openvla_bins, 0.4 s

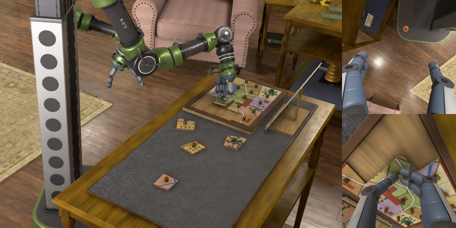R 213 -72 2015, -6 85 52, -41 -50 76, 3, tips 0 -10 145, 12 11 147, -12 10 147. L -206 -137 2288, 10 85 51, -99 7 9, 126, tips 0 75 145, 12 -74 147, -12 -74 147. Base. Camera 1826, 6 -85 -52

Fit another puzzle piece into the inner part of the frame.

131 134 133 128 128 128 0 128 128 128 128 128 128 128 128 128 128 128 128 128 128 128 255 128 128 128 128 128 128 128 128 128 128 128 128
